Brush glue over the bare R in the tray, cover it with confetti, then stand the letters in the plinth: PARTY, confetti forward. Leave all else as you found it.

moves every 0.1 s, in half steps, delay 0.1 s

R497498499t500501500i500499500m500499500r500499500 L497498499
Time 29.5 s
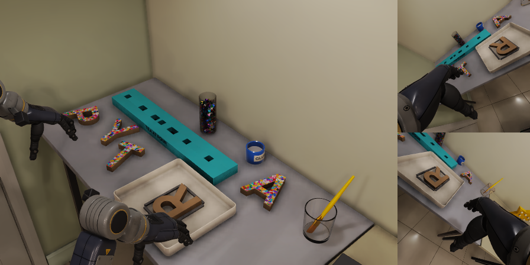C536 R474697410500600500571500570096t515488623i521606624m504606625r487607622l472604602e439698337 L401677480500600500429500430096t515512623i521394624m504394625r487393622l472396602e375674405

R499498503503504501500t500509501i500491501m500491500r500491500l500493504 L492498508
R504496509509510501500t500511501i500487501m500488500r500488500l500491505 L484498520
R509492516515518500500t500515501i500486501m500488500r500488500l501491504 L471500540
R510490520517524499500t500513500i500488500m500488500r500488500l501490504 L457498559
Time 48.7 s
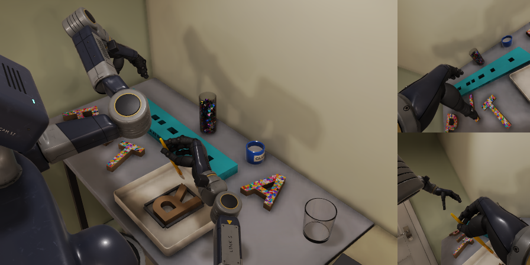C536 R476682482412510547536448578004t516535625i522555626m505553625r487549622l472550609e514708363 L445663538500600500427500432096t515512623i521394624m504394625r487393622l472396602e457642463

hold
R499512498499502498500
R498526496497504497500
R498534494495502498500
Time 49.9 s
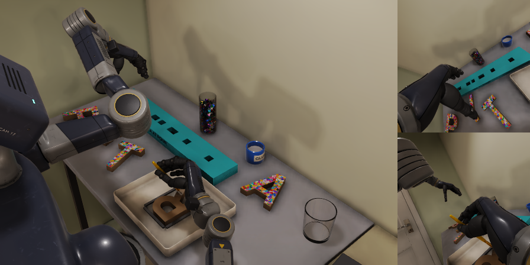C536 R471690469414514549536450578004t515534625i521553626m504553625r487551623l472550609e509712348 L445663538500600500427500432096t515512623i521394624m504394625r487393622l472396602e457642463

R489500472498484501500
R501502482500474500500e514490514
R513502490500468500500m500496498r500495497 L499500498
R519500494500464500500
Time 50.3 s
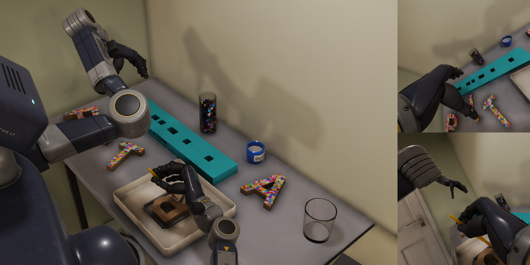C536 R471691464406514532522450584004t515534625i521553626m504553624r488551623l472550609e513710350 L445663538500600500427500432096t515512623i521394624m504394625r487393622l472396602e457642463

R521500493500464500500
R519500494498464501500
R519500494498464501500
R519498494500464500500
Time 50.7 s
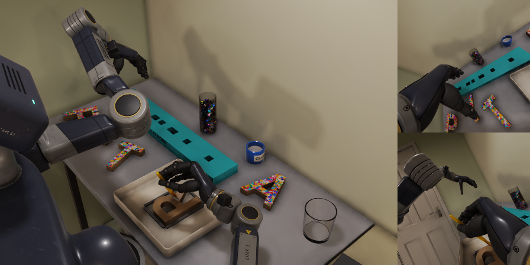C536 R475691462401513505498450587004t515534625i521553626m504553624r487552622l472550609e519703361 L445664538500600500427500432096t515512623i521394624m504394625r487393622l472396602e457642463

R518498492500466500500
R520498485499470498500
R526498479499474498500t502518494r502494497
R531498474500480500500
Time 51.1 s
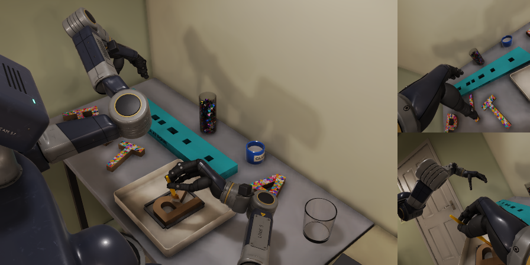C536 R480690458403514482477450584004t515534625i521553626m504553624r487552622l472550609e523696371 L445664538500600500427500432096t515512623i521394624m504394625r487393622l472396602e457642463

R532498472500484500500
R529494471500486500500
R524486475500488500500t502518494r500496498
R515474483
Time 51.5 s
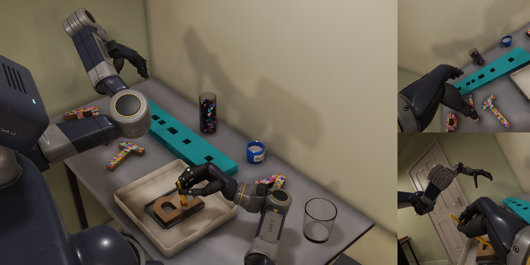C536 R487689452405514472469450581004t516535625i521554626m504553624r488550621l472550609e524693373 L445663538500600500427500432096t515512623i521394624m504394625r487393622l472396602e457642463

R504470490
R500480494
R499492498
hold
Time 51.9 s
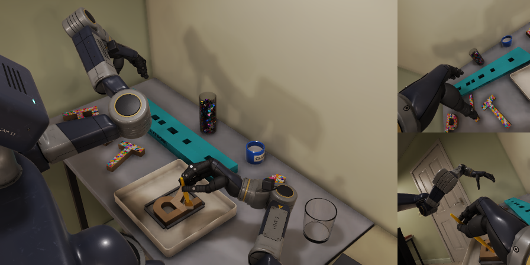C536 R488685451405514471468450581004t516535625i521554626m504553624r488550621l472550609e525691372 L445663538500600500427500432096t515512623i521394624m504394625r487393622l472396602e457642463

hold
R493498503500508500500
R486498508498518501500
R482500514498528501500
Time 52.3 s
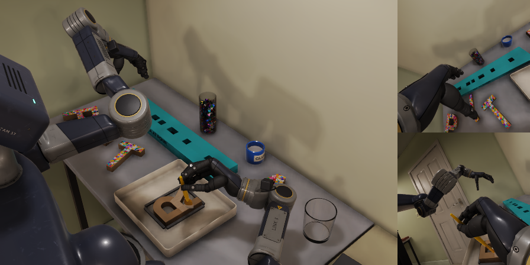C536 R487685452404513477474450583004t516535625i521554626m504553624r488550621l472550609e525693369 L445664538500600500427500432096t515512623i521394624m504394625r487393622l472396602e457642463

R479500517500534500500
R479498517500536500500
R477498518500538500500
R476500516500538500500
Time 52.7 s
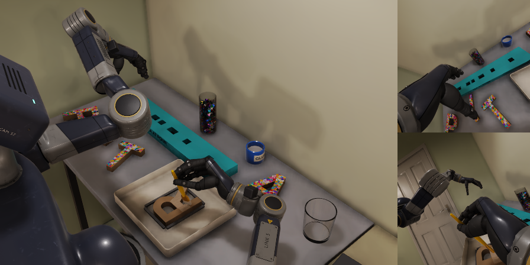C536 R482685457401513504497451587004t516535625i521554626m504553624r488550621l472550609e522699358 L445663538500600500427500432096t515512623i521394624m504394625r487393622l472396602e457642463

R476500516500536500500
R477500518500536500500i499490496m500497499r500499500
R477500518500538500500e467534468
R476500516501538502500
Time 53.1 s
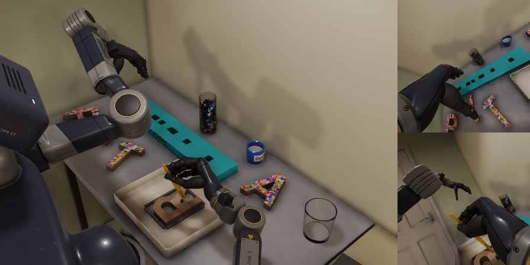C536 R478685463406513531521451584004t516535625i521554626m504553624r487550621l472550609e516706349 L445663538500600500427500432096t515512623i521394624m504394625r487393622l472396602e457642463

R476498516501536502500r501497499
R477498518498536501500
R475500519498538501500
R475500519500538500500
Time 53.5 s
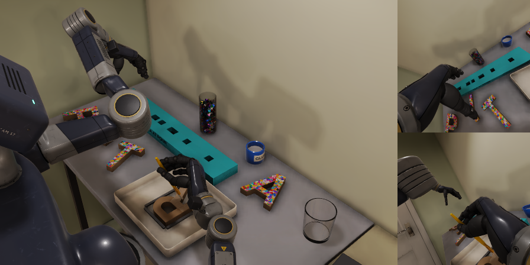C536 R473685468418512556545452575004t516535625i521555626m504553624r488550622l472550609e510711345 L445663538500600500427500432096t515512623i521394624m504394625r487393622l472396602e457642463

R473498520500536500500
R473498520500536500500
R473500520500538500500
R474500521500538500500e473524535
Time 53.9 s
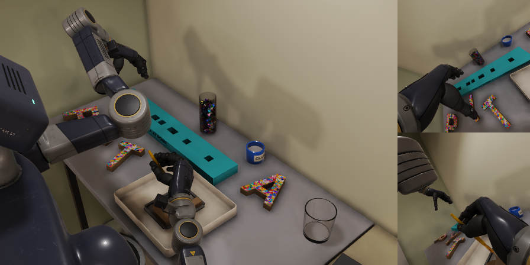C536 R468685473437512577564451560004t516535625i521555626m504553624r488550622l472550609e505716348 L445663538500600500427500432096t515512623i521394624m504394625r487393622l472396602e457642463

R474502521500534500500e467528540
R481516512498524501500e452532520
R488528503498512501500e445532497
R485524495e458522487
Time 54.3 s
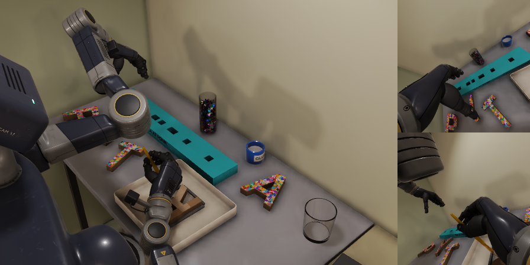C536 R465688477452513587574452547004t516535625i521555626m504553624r488550622l472550609e495722352 L445664538500600500427500432096t515512623i521394624m504394625r487393622l472396602e457642463

R476516488500496500500e477510486
R469508483500484500500e502496484
R469504478500474500500e524486484
R480502478500468500500e534480482
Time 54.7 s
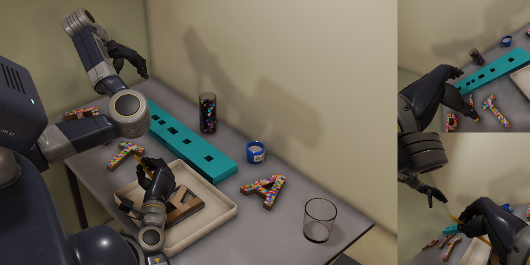C536 R458690473443513581568452555004t515535625i521554626m504554625r488552622l472550609e495722348 L445664538500600500427500432096t515512623i521394624m504394625r487393622l472396602e457642463

R493500479500464500500
R500500478500464500500
R504498479501464502500
R504498479501462502500e523486499
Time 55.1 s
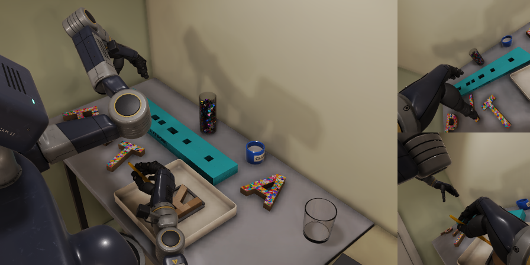C536 R457691468424512563551451571004t515535625i521554626m504554625r488552622l472550609e499719345 L445664538500600500427500432096t515512623i521394624m504394625r487393622l472396602e457642463

R502500478498464501500e530482505
R500498470500468500500e521486498
R502500462500472500500e513488490
R508500466500470500500
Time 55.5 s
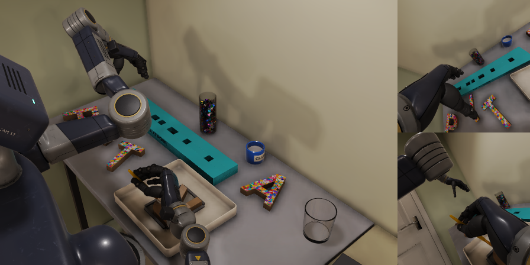C536 R458691461410513542532451581004t515535625i521554626m503554625r488552623l472550609e504716344 L445664538500600500427500432096t515512623i521394624m504394625r487393622l472396602e457642463

R514500477498466501500
R519500483498464501500
R522500486500464500500i499492497r501494497
R521500489500464500500
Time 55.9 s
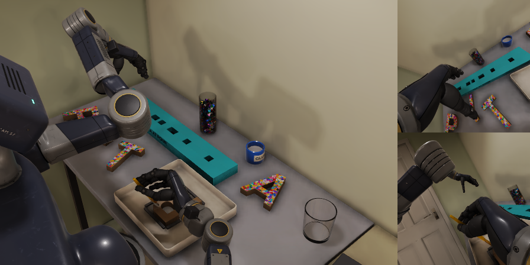C536 R462691456402513517509452587004t515535625i521554626m503554625r488553623l472550609e511711349 L445664538500600500427500432096t515512623i521394624m504394625r487393622l472396602e457642463

R521500487500462500500
R521500487500462500500
R521498487498466501500
R522498480498472501500
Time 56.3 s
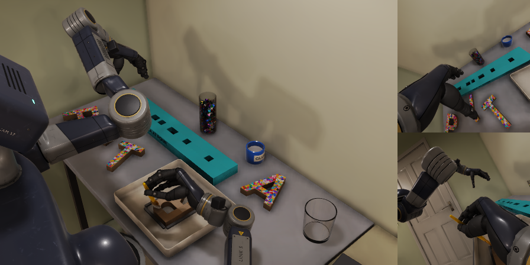C536 R467691452401512490485452586004t515535625i521554626m503554625r488553623l472550609e518704360 L445664538500600500427500432096t515512623i521394624m504394625r487393622l472396602e457642463

R528498473500478500500
R530500468500484500500
R530500468499488498500
R528494469499490498500
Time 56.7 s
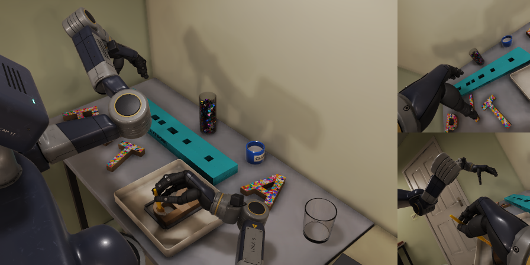C536 R473690446404512476474452583004t515535625i521554626m503554625r488553622l472550609e521701361 L445663538500600500427500432096t515512623i521394624m504394625r487393622l472396602e457642463

R525486470500492500500
R516476480
R505470491500498500500i499490497r500498499
R498478496
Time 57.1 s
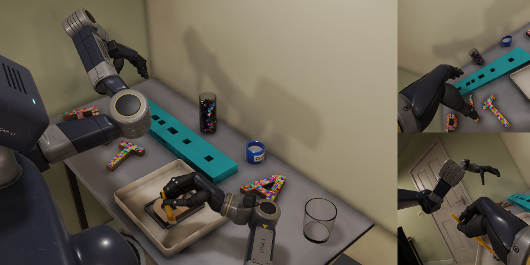C536 R478686441405512473470452582004t516535625i521555626m504553624r488549621l472550609e523698359 L445663538500600500427500432096t515512623i521394624m504394625r487393622l472396602e457642463

R497492497
hold
hold
hold
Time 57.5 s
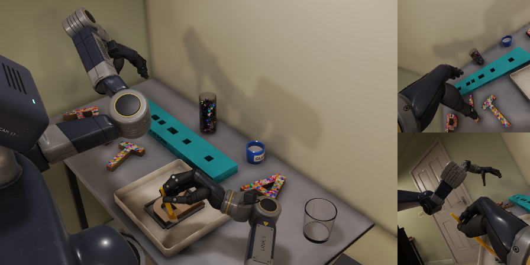C536 R477685441405512473470452582004t516535625i520555627m504553624r488550621l472550609e523698359 L445663538500600500427500432096t515512623i521394624m504394625r487393622l472396602e457642463

R502500510500510500500e495510498
R506498519500520500500e491514489
R511498526503528501500
R511498532503534501500
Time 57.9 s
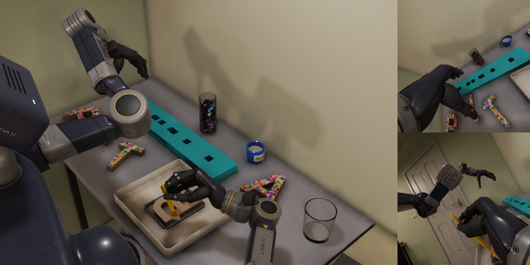C536 R479685446402512485481451585004t516535625i520555627m504553624r488550621l472550609e521700357 L445663538500600500427500432096t515512623i521394624m504394625r487393622l472396602e457642463

R511500537503536501500t500517494i500489496
R510500535503538501500
R512500534503538501500
R510498535503536501500
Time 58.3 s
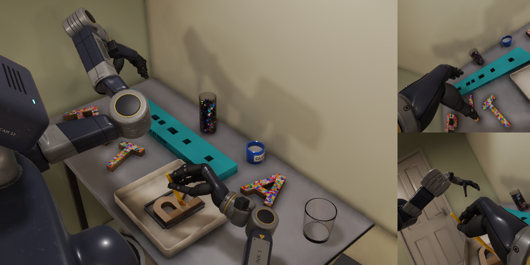C536 R482685455402511514506449586004t516535625i521555627m504553624r488550621l472550609e517705351 L445663538500600500427500432096t515512623i521394624m504394625r487393622l472396602e457642463

R508498536503536501500
R510500535503538501500
R510500535502538499500
R507502534502536499500
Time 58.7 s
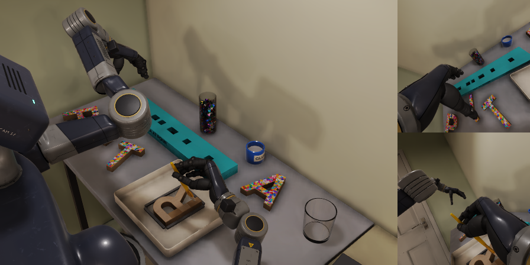C536 R485685464409510541530448580004t516535625i521555627m504553624r488550621l472550609e512710348 L445663538500600500427500432096t515512623i521394624m504394625r487393622l472396602e457642463

R505514528501528502500
R502524516501520502500
R494522500t499517494r500499500
R483516485
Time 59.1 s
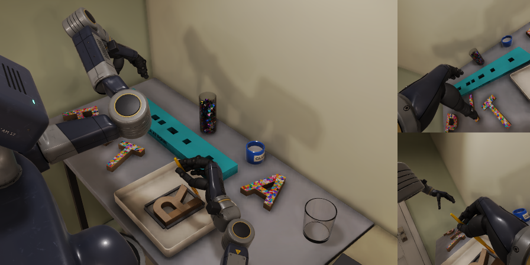C536 R485689469417509555543448574004t516535625i521555627m504553624r488550621l472550609e506715347 L445664538500600500427500432096t515512623i521394624m504394625r487393622l472396602e457642463

R472510475e473516481
R468506470
R464500470
R462498470t501517494r501496498
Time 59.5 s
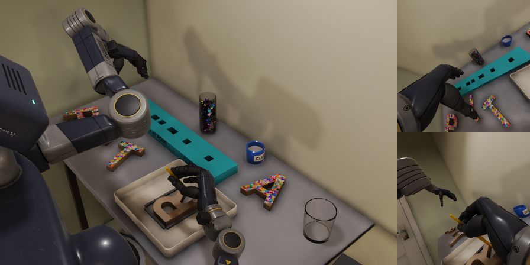C536 R479691463417509555543448574004t515535625i521555626m503554625r487552622l472550609e500718342 L445663538500600500427500432096t515512623i521394624m504394625r487393622l472396602e457642463

R462500470
R462500470
R461498469
R463498468
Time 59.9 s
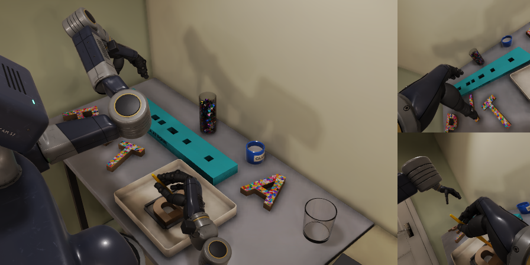C536 R471690456417509555543448574004t515535625i521555626m503554625r488552622l472550609e496719335 L445663538500600500427500432096t515512623i521394624m504394625r487393622l472396602e457642463

R463500468
R462500470e475500471
R462498470
R462498470
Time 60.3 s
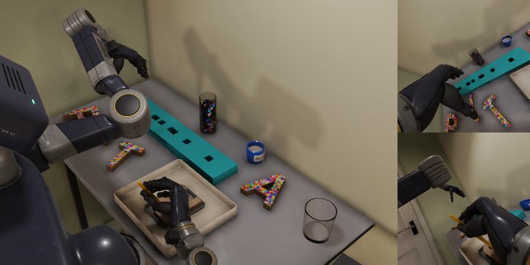C536 R462690450417509555543448574004t515535625i521555626m503554625r488552622l472550609e490718328 L445663538500600500427500432096t515512623i521394624m504394625r487393622l472396602e457642463

R466496471
R470486474
R480466482
R490448491
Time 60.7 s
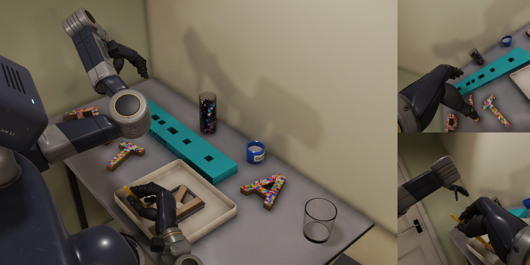C536 R456687445417509555543448574004t515535625i521555626m503554625r488551622l472550609e491715323 L445663538500600500427500432096t515512623i521394624m504394625r487393622l472396602e457642463

R494448496e541484509
R496460495e530488509
R497476497e518492506
Re506498504
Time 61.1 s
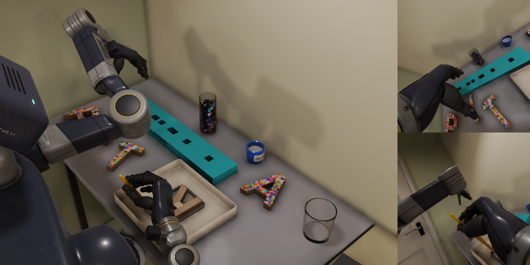C536 R456678444417509554542448574004t515535625i521555626m503554625r488551622l472550609e499712325 L445664538500600500427500432096t515512623i521394624m504394625r487393622l472396602e457642463

hold
hold
hold
Ri499489495r500498499
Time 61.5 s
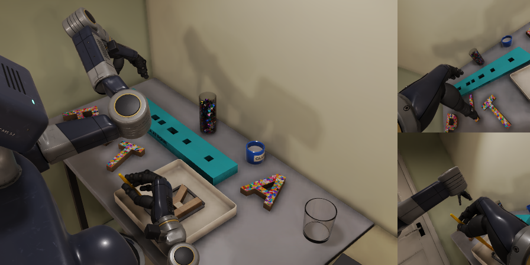C536 R456678444417509554542448574004t515535625i521555626m503554625r488551622l472550609e499712325 L445663538500600500427500432096t515512623i521394624m504394625r487393622l472396602e457642463

hold
R499502498
hold
hold
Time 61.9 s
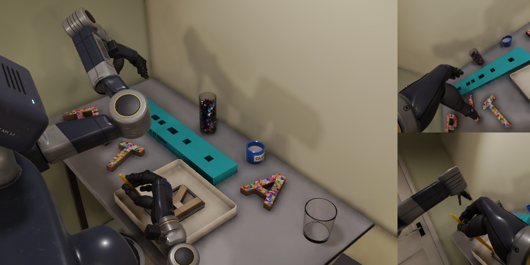C536 R456678444417509554543448574004t515536625i520555626m503554625r488551622l472550609e498712325 L445663538500600500427500432096t515512623i521394624m504394625r487393622l472396602e457642463

hold
hold
Li501500500r500508501l500501501
Li502500500m501500500r500538496l502520507
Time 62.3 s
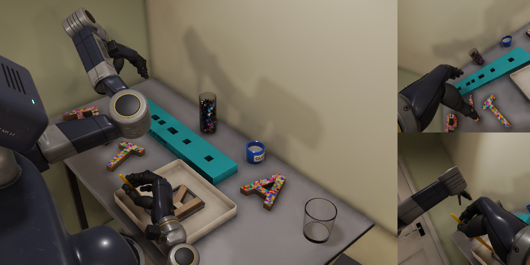C536 R456678444417509554543448574004t515536625i520555626m503554625r488551622l472550609e498712325 L445663538500600500427500432096t515512623i521394624m504394625r488394622l472396602e457642463

Lm502500500r502563471l505552499
Li502500500r502555450l507563472
Lr502529454l505543453
Lr501506474l502516460
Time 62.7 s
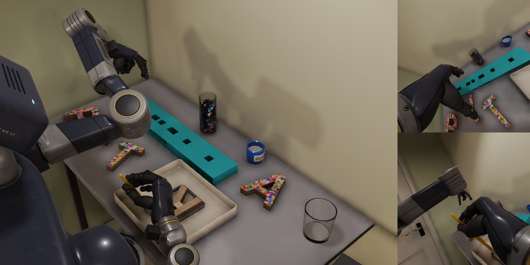C536 R456678444417509554543448574004t515536625i520555626m503554625r488551622l472550609e498712325 L445663538500600500427500432096t515512623i524395624m506394625r490460578l479461581e457642463

Ll500501483
Ll501500497
L502504504498498496500t500495501i500508501m500505500r500500495l501499496
L512512512494494490500
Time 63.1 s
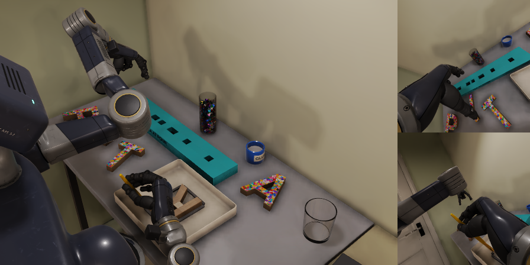C536 R456678444417509554543448574004t515536625i520555626m503554625r488551622l472550609e498712325 L445664538501600499427500431096t515511623i524396625m506395625r490460570l479461562e457642463

L521522524488492481500i500507501m500505500
L526532531485490474500t500494500m500505500
L530536535484486472500i500501500m500505500
L532536535484486472500t500492501i500504500m500503500
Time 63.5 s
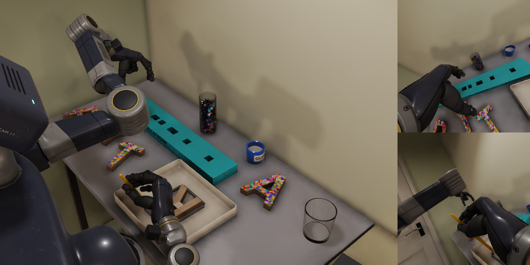C536 R456678444417509554543448574004t515536625i520555626m503554625r488551622l472550609e498712325 L452670544519598489434504425086t515504624i524403626m506402625r490460566l479461559e455643468

L532538535483486470500t500499500i500501500m500502500
L532538535483486470500e487504525
L532536535483486470500i500498500e486500523
L533536532483486470500
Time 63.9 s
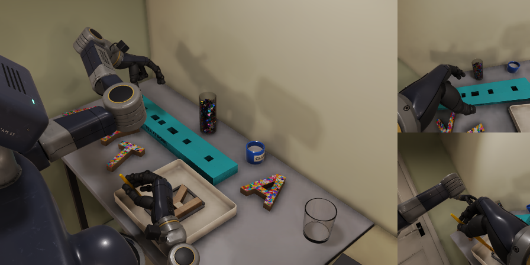C536 R456678444417509554543448574004t515536625i520555626m503554625r488551622l472550609e498712325 L460679552542589480443508418084t515502624i524404626m506403625r490460566l479461559e452643474

L533538532484486472500
L531540533484486472500
L531538533483486470500
L531538533483484470500
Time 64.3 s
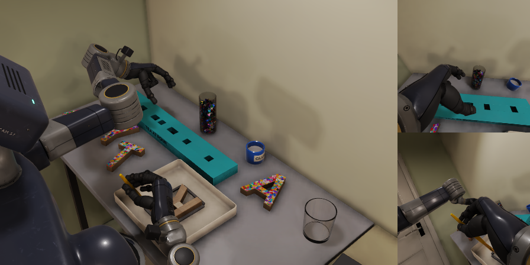C536 R456678444417509554543448574004t515536625i520555626m503554625r488551622l472550609e498712325 L468687560562574474454508412084t515502624i524404626m506403625r490460566l479461559e448647480

L533538534483484470500
L535540531484486472500
L533540532484486472500e478522526
L533540532481486471500
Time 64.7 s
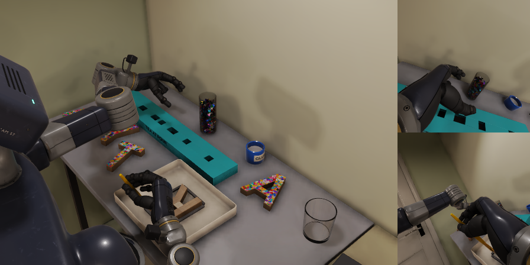C536 R456678444417509554543448574004t515536625i520555626m503554625r488551622l472550609e498712325 L477695567580554473465504406084t515502624i524404626m506403625r490460566l479461559e444653485

L529534529485486474500
L524528522489488479500
L516518513492494486500
L506506504
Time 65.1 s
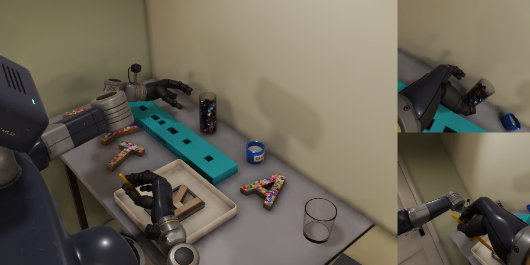C536 R456678444417509554543448574004t515536625i520555626m503554625r488551622l472550609e498712325 L483701573589538475473500404084t515502624i524404626m506404625r490460566l479461559e440658489

Ri500489496m501495498r500499500 L501500497500498500500
hold
hold
R505500513
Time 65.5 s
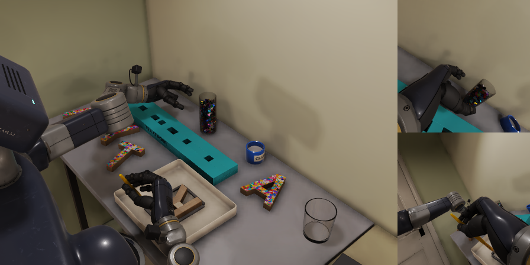C536 R456678444417509554542448574004t515536625i521555626m504554625r487552622l472550609e498712325 L483702573589537475474500404084t515502624i524404626m506404625r490460566l479461559e440659489

R515502531 L497498499
R528506551498498501500r500497499
R540508570496496500500e554490573
R545508583496494500500e557484585
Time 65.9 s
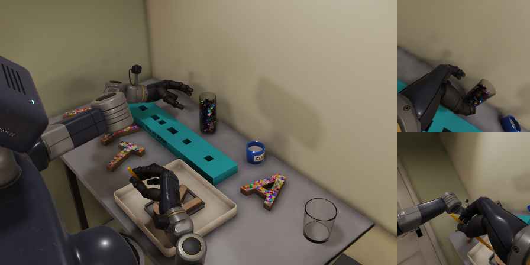C536 R462679455416510553541449576004t515535625i521555626m504553625r487551622l472550609e506712336 L483702573589538476474500404084t515502624i524404626m506404625r490460566l479461559e440658489

R549508588496496502500
R549506588496496502500
R546508585
R536516567497498499500
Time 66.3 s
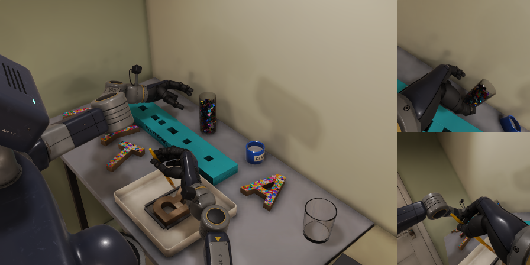C536 R473681475413511549538451579004t515535625i521555626m504553625r487551622l472550609e514709355 L483702573589538476474500404084t515502624i524404626m506404625r490460566l479461559e440658489

R525524544
R512532519500500500500
R502538499
R494530485
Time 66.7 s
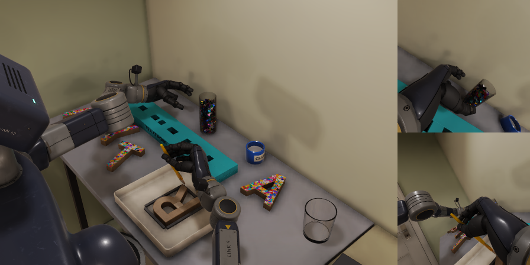C536 R476688481413511548537452579004t515535625i521555626m504553625r487551622l472550609e512711360 L483702573589538475474500404084t515502624i524404626m506404625r490460566l479461559e440658489

R490518476
R486508467e484514472
R484504461498502501500t500517494i500491497r501496498
R479502461498506501500
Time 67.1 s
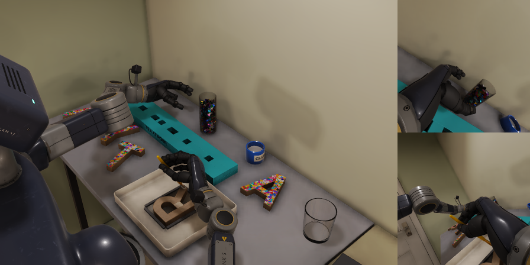C536 R473691475413511549538452579004t514535625i521553626m504554625r487553623l472550609e508714354 L483702573589538475474500404084t515502624i524404626m506404625r490460566l479461559e440658489

R473500466500514500500
R470498480500524500500
R468498491498530501500t502518494i499493497r501494497
R464500497498534501500
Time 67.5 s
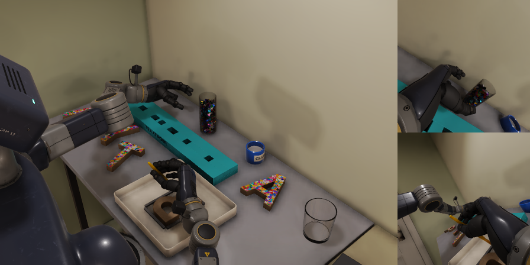C536 R467691471423512562551452572004t514535625i522553626m504554625r487553623l472550609e502717346 L483701573589538475474500404084t515502624i524404626m506404625r490460566l479461559e440658489

R463500500500534500500
R460498502500532500500
R457498501500528500500
R459500491500512500500
